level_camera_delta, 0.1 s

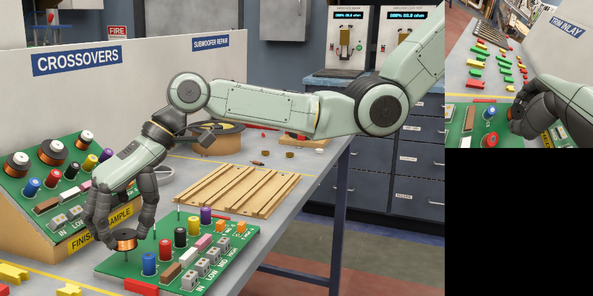R -165 361 720, -3 100 -2, -86 -4 -50, 36, tips 20 29 148, 31 84 150, 8 84 149, -13 52 67. Base. Camera 1279, 0 28 96, 100 0 0

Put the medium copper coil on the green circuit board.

R500505500500500500485t501519495i499490498m500490497r500500500
